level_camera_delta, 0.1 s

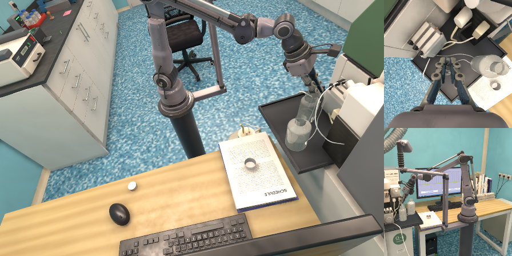R 289 502 508, 45 87 -17, -57 13 -81, 8. Camera 1506, -17 75 64, 98 22 0

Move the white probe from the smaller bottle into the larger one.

R500500500500500500492
